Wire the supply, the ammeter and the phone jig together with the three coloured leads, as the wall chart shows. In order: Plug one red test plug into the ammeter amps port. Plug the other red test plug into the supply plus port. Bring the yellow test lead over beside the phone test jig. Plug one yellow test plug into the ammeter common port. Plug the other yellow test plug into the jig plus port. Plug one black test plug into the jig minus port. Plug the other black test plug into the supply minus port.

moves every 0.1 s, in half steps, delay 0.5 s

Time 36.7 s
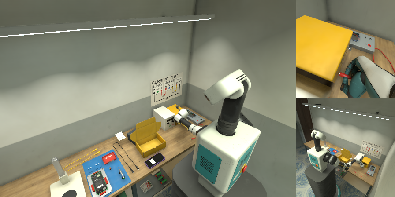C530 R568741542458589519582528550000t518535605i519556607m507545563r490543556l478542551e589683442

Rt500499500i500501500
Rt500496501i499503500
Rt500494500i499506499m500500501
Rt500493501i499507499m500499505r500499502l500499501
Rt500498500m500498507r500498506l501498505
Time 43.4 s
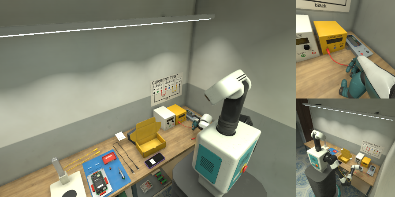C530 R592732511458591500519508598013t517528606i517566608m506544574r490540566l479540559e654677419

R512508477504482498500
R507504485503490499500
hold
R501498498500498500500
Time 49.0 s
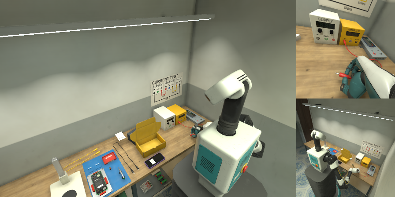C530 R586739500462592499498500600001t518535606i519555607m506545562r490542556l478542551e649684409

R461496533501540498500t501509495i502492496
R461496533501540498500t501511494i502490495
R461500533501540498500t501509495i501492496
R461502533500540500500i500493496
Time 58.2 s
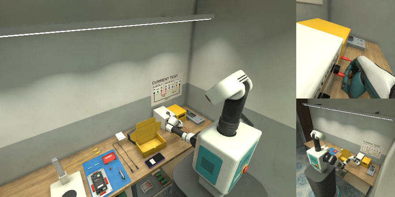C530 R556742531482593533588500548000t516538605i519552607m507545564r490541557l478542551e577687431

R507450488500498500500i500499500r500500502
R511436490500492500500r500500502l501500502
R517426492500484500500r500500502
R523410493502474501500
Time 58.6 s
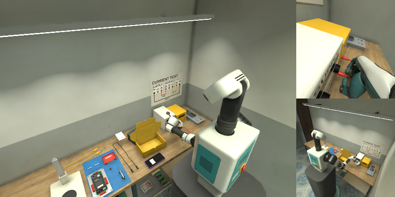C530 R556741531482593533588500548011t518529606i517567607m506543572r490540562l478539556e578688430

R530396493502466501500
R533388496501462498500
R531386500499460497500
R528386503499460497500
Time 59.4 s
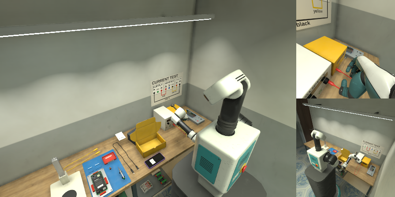C530 R563711528474592528572500569012t518528607i517567608m506543574r490540566l479539560e593692429

R516410505496470495500
R511434502498480496500
R507452500499486497500
R501476498
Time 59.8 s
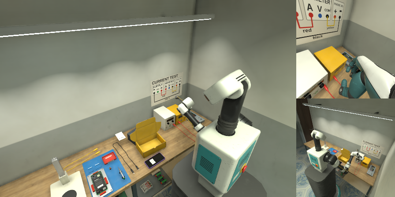C530 R568689529471594519551499586012t518528607i517567608m506543574r490540566l479539560e604686440

R501488498
hold
hold
hold
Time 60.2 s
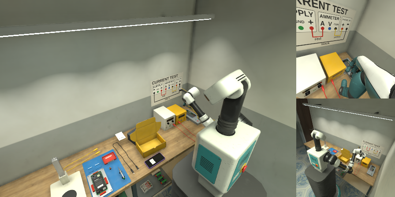C530 R571674530471595512534499594012t518528607i517567608m506543574r490540566l479539560e610679448

B501502501
B503509508
B506521518
B510534530
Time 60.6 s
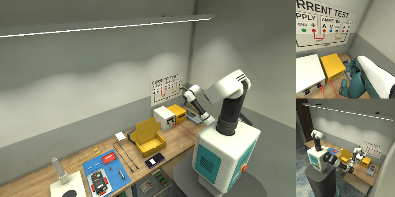C530 R572672531471595511533499595012t518528607i517567608m506543574r490540566l479539560e610678449

B513546539
B515555547
B516562552
B517565555
B517564554
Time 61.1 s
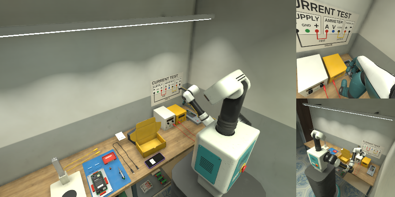C530 R563672529470595510530499596012t518528607i517567608m506543574r490540566l479539560e598678447

B516559551
B514552546
B511543538
B508531526
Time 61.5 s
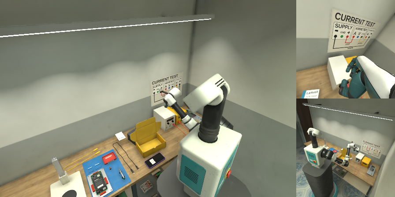C530 R516672516470595506516499599012t518528607i517567608m506543574r490540566l479539560e563678440

B505517514
B504508508
B507509510
R501500503 B515519519
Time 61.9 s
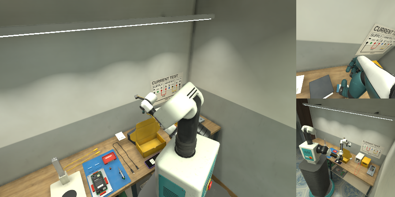C530 R473672498470595502502499600012t518528607i517567608m506543574r490540566l479539560e534678431

B523531530
B529542540
B534550547
B537554551
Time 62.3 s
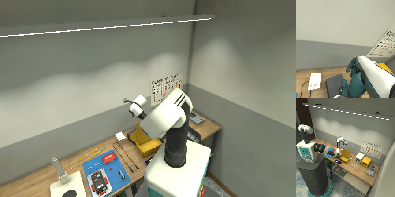C530 R461672491469595501498499600012t518528607i517567608m506543574r490540566l479539560e525678428

B539556554
B537553552
B535550549
B531544543
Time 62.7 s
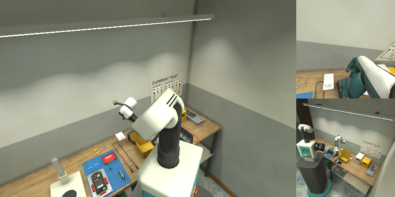C530 R432672479469595498489499599012t518528607i517567608m506543574r490540566l479539560e495679419

B525536535
B519526526
B510514515
hold
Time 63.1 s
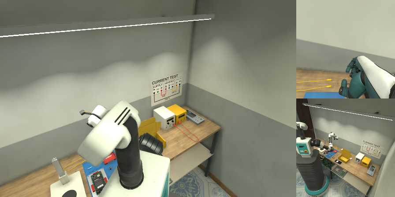C530 R385672453470595493474499597012t518528607i517567608m506543574r490540566l479539560e460678405

hold
hold
hold
hold
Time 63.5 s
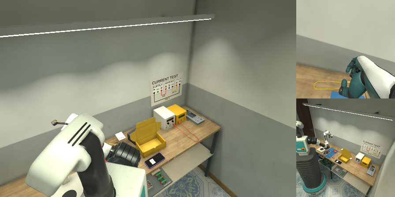C530 R359672434471595491466499594012t518528607i517567608m506543574r490540566l479539560e442678396

hold
hold
hold
hold
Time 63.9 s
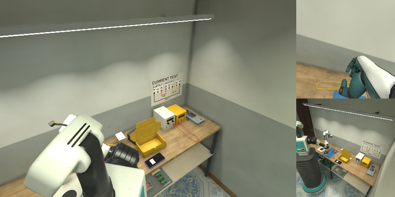C530 R360672435470595490465499594012t518528607i517567608m506543574r490540566l479539560e441678395

hold
hold
R499506497500496500500
R497520498500492500500
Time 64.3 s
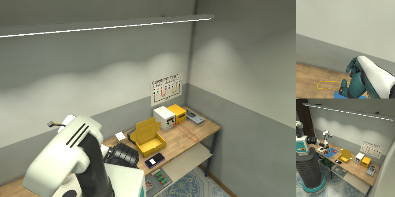C530 R359672433471595490465499594012t518528607i517567608m506543574r490540566l479539560e441678395

R495544504500484500500
R491566506502476501500
R488588509502468501500
R482604506502462501500
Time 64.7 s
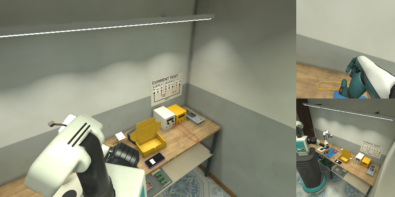C530 R359672434471595490465499594012t518528607i517567608m506543574r490540566l479539560e441678395

R479612504502458501500
R478618498503458499500
R475618494501458498500
R474618493501458498500
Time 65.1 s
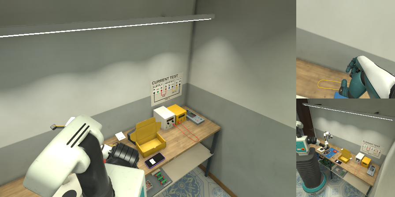C530 R358683435472595487454498589012t518528607i517567608m506543574r490540566l479539560e449680396

R472612492501458498500
R473608491501460498500
R477590491501468498500
R482572491503474499500
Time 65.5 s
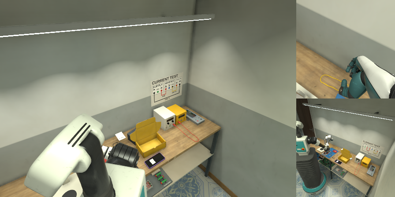C530 R354705435478596481431498572012t518528607i517567608m506543574r490540566l479539560e452683394

R488544493502482501500
R492526493502488501500
R498508496
hold
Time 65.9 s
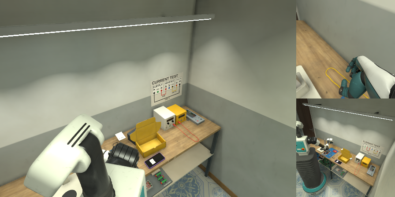C530 R349728434486596475414500551012t518528607i517567608m506543574r490540566l479539560e444683390

hold
R498504492
R495514485
R491530473
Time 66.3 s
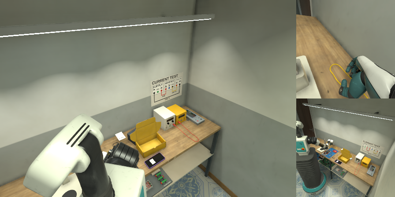C530 R346737433489596475409500540012t518528607i517567608m506543574r490540566l479539560e439681389

R489542468
R491544473
R495538485
R499524495
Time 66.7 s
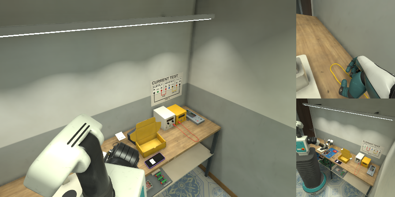C530 R346738433488596475409500540012t518528607i517567608m506543574r490540566l479539560e438681388

R502514497
R501502498500500500500
hold
Rt499500500
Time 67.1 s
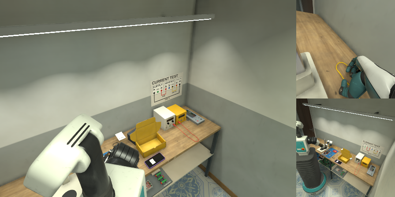C530 R344747428489596475409500540012t518528607i517567608m506543574r490540566l479539560e434682385

hold
hold
Rt499505500i500495500
hold
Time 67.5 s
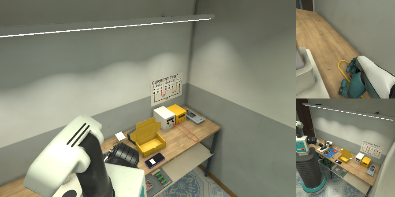C530 R343749428489596475409500540012t518528606i517567608m506543574r490540566l479539560e433681384

Rt500504500i501495500
Ri501495500
Ri500495500
Rt500498500i500495500
Rt500496500i501495500
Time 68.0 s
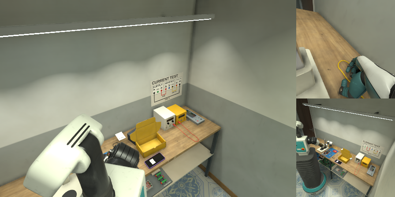C530 R343749428489596475409500540008t517531606i518563608m506543574r490540566l479539560e433681384

Ri501495500
Rt500498501i501495500
Ri500498500
Rt501507498i501495497m500500498r500500499l500500499
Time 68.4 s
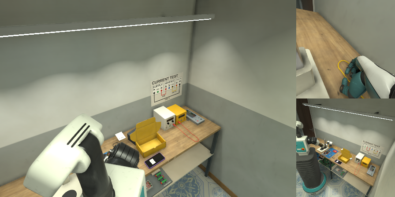C530 R343749428489596475409500540004t518532606i518558608m506543574r490540566l479539560e433681384

Rt501515494i502489492m500500497r500500497l500500497
Rt502519491i503484489m500500497
Rt501515493i502488492m500500497r500500497l501500497
R502496497t501513494i502489494m500500497r500500497l501501498
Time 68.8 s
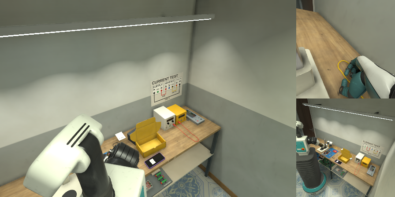C530 R343749428489596475409500540004t518530606i519553608m506544574r490540566l479539560e433681384

Rt501511495i502491495m500500497l501501498
Rt501513493i502489493m500500497r500500497l500500498
Rt502516491i503487490m500500497l500500498
Rt502518490i503485489m500500497r500501497l500500498
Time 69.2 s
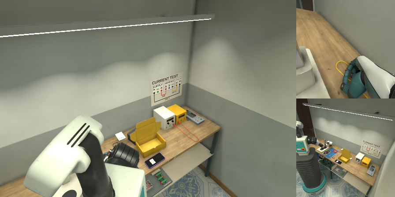C530 R344750428489596475409500540000t518537604i520548605m506544571r490540563l479539557e433681384

R502498497t503519489i504484488m500500497l500501498
R502490497i504484487
R501482498m500501498r499501499l500501499
R502468501t502517489i503485488r499501499l500501499
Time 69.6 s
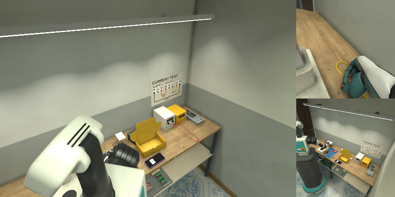C530 R344749428489596475409500540000t518538605i520547606m506544567r490540559l479540554e433681384

R505456503t502513492i503489491m500501498r499501498
R510446506t501509495i502492494l500501499
R514444511r500501499
R513452510t501510495i502491494
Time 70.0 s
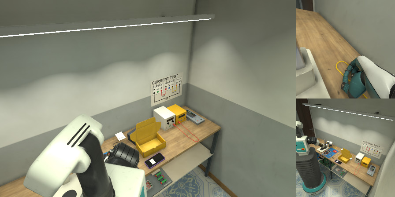C530 R344748428489596475409500540000t518538606i520547607m506544564r490541557l479541552e434682384

R510468506t501509495i502492494r500501500
R504482500
Rm500500501l500499500
hold
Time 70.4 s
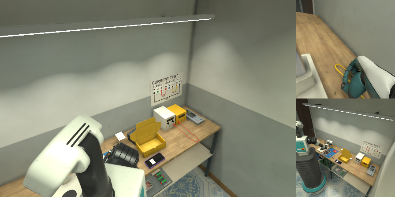C530 R345739429489596475409500541000t518538606i520547607m506545562r490542556l478542551e438683387

R501496498
hold
R501492498
R500486496
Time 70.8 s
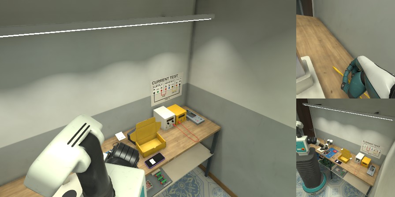C530 R346736431489596475409500540000t518538606i520547607m506545562r490543556l478542551e440682388

R504476498500502500500
R510466503500504500500
R517454510501506498500
R521444512501506498500
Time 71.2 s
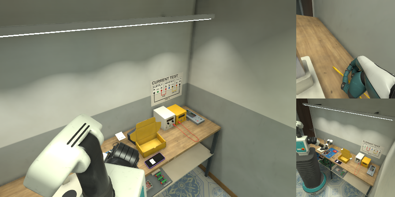C530 R346736431489596475409500540000t518538606i520547607m506545563r490543556l478542551e440682388

R522436514501508498500
R523426516503508499500t501510494i502491493
R529418518503510499500t501509495i502492494
R533406522501512498500t501510495i502491494
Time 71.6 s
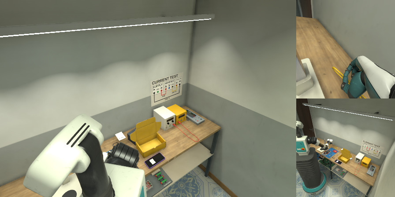C530 R347730432488596475410500543000t518538606i520547607m506545563r490543556l478542551e443682390

R538400526501514498500t501512493i502490492
R539392528501514498500t502514492i503488491
R541392529501514498500t502516490i503487489
R541388529501516498500t502517489i503485488
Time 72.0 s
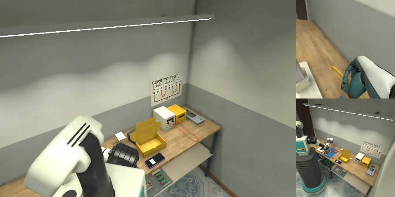C530 R352716435488597478412500548000t518538606i520547607m506545563r490543556l478542551e449681395

R540390527502516497500t503519488i504484486
R539390524502516497500
R539396509498514496500t502517489i503485487
R537404490491512495500t502513492i503488491m500500499
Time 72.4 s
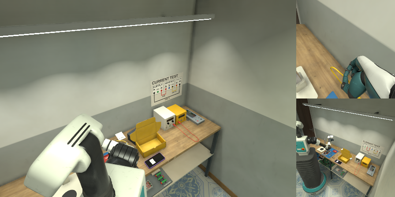C530 R359697441486597480417500556000t518538606i520547607m506545563r490543556l478542551e457673406

R533416469487508494500t501509495i502492494r500501499l500501499
R530420462485508493500t501511494i502490493l501500500
R528426454484508492500t502513493i503489491
R528428447481506493500t502514492i503487490m500500501r500500501
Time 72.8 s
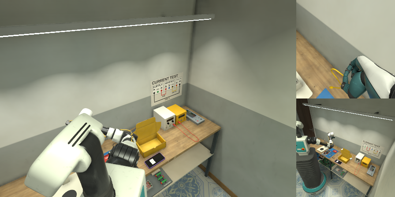C530 R367676446486597482424501565000t518539606i520548607m506545563r490543556l478542551e464661416

R525436431479504492500t502516490i503486488
R522444413475502492500t502514492i502490492
R519454399470502491500m500500501r500499501l500500501
R517458398470500491500m500500501
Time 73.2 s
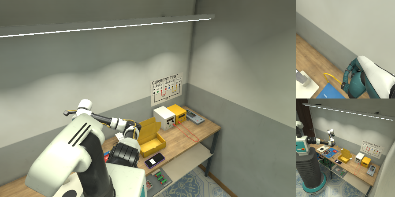C530 R373662441488596475428509569000t517539606i520548607m506545562r490544555l478542550e468651421

R514464408472500492500t502511493i502492493m501500500r500500499
R512468418476500493500t501508495i501495495m500501497r500501498l500501498
R509472431480500495500t501505496i501498497
R508476441483500494500t500500499i500501500r500501498
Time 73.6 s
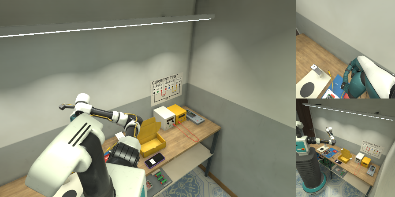C530 R379650423493591459431526568000t517539606i520548607m506545563r490543556l478542551e470640425

R505480449484500495500t500499500i500502501m500500501r499500500l501500500
R504482455488500497500t500499500m500499504r500499503l501499502
R505486465490500497500m500498505r500498504l501498504
R503488476t501507496i501494496m500499505r500498504l501498504
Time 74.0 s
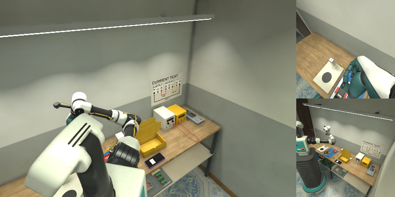C530 R382643407496583445433539563000t517540605i520549606m506546561r490544555l478542550e467640425

Rt503514491i503488490m500500502r500499502l501499502
R500496493t503516489i503486488m500500499r500500499l500501499
Rt502512492i501489492m500500497r500501497l500501498
Rt502506496i502494496l500501498
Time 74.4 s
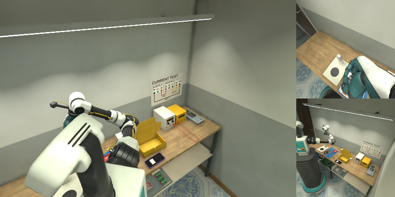C530 R383640398498578438435546560000t517538605i520551607m506545564r490543557l478541552e464641425

Rt501501499i501498499m500500497r500501498l500501498
Rt501497501i501502501m500501497r500501498l500501498
Rm500501500r500501500l501500500
R496496495i500502501m500500503r500499502l501499502
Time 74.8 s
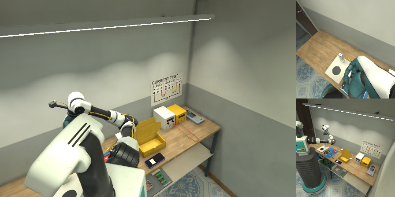C530 R384640397499578437435547560000t517540604i520550606m506544565r490542558l478541552e463642424

Rt500503499i500497499m500499505r500499504l501498504
R496496495t501511494i501490494r500499503
R497496498500500500500t503517489i503485489m500500501r500500501l500500501
Rt503514491i503488491m500500497r500501497l500501498
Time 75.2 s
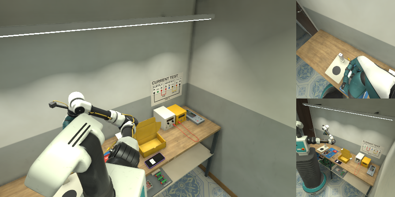C530 R384640397499578437435547559000t517538605i520551606m506545562r490543555l478542550e463642424

Rt502510494i502492495
R499498497t501507496i501495496m500500498
R499506497500502500500t501502498i501501499m500500502r500499502l501499501
R498518499503504499500t500493501i499511502m500500506r500496504l501499504
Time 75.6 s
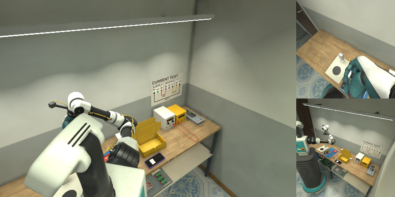C530 R383640396499578437435547559000t517539604i520549606m506544566r490542559l479540554e461643424

R497540501507510500500t500488502i497518503m500501508r500498505l501498507
R495562504510516499500t499487503i497516502m500500506r500499507l500499505
R496588507514522497500t500492501m500499505r500501504l500500504
R498602511516526496500t500497500i499502500r500501503l500500502
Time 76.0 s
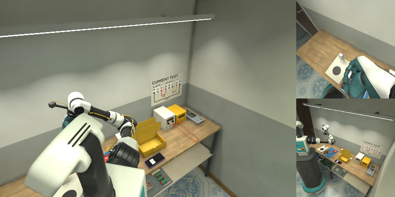C530 R383640397499577437435548559000t517539604i521550605m506544564r490543557l479541552e462643424

R502610513518528497500r500500502
R506610518520530498500t500501500i500499500
R513610522520530498500
R516608524520528498500i500499500
